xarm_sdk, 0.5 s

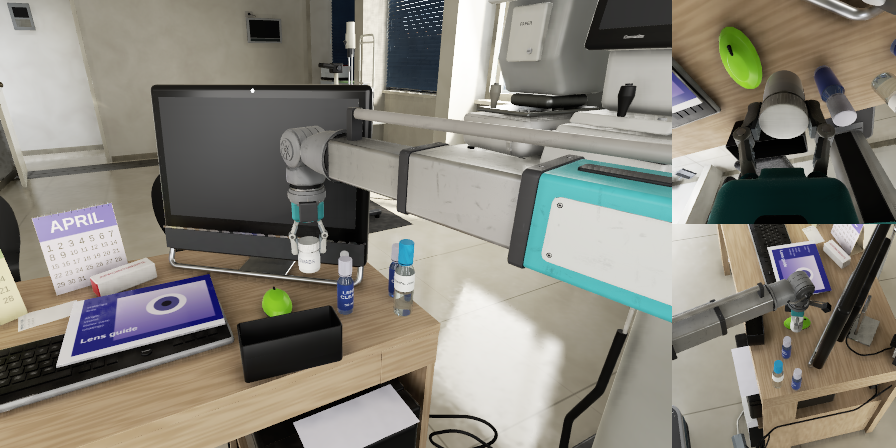R 778 171 133, 0 1 -100, -32 -95 0, 39. Camera 134 418 465, 84 -40 -38, -43 -90 -1
arm.set_servo_cartesian([778.4, 170.8, 133.0, -179.8, 0.3, -18.5])
arm.set_gripper_position(479)

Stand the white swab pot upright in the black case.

arm.set_servo_cartesian([688.6, 230.2, 133.3, -179.9, 0.1, -10.7])
arm.set_gripper_position(362)
